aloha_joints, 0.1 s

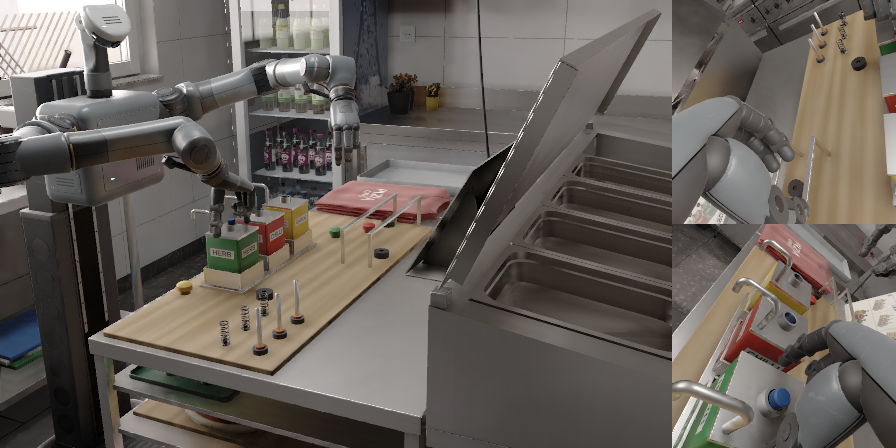R joints 64 80 -54 119 113 -58 -30, 516 -140 149, 3 1 -100, 20 98 2, 60, tips 17 -5 123, 28 98 125, 6 44 74, -13 40 66. L joints 86 74 -67 97 112 -63 -14, 624 174 240, -2 0 -100, -57 82 1, 36, tips 17 -21 124, 26 -73 124, 6 -73 124, -13 -40 67. Torso joints 631. Base. Camera 1389 -1451 649, -41 86 -31, 90 43 -2
[1.502, 1.288, -1.173, 1.690, 1.959, -1.097, -0.243, 0.37, 0.017, -0.021, 0.124, 0.026, -0.073, 0.124, 0.006, -0.073, 0.124, -0.013, -0.040, 0.067, 1.114, 1.400, -0.937, 2.082, 1.971, -1.014, -0.517, 0.62, 0.017, -0.005, 0.123, 0.028, 0.098, 0.125, 0.006, 0.044, 0.074, -0.013, 0.040, 0.066, 0.631, 0.000, 0.000, 0.000]

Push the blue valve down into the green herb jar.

[1.501, 1.290, -1.173, 1.692, 1.959, -1.096, -0.243, 0.37, 0.017, -0.021, 0.124, 0.026, -0.073, 0.125, 0.006, -0.073, 0.125, -0.013, -0.040, 0.067, 1.137, 1.410, -0.937, 2.083, 1.990, -1.024, -0.513, 0.62, 0.017, -0.006, 0.123, 0.028, 0.098, 0.125, 0.006, 0.044, 0.074, -0.013, 0.040, 0.066, 0.632, 0.000, 0.000, 0.000]
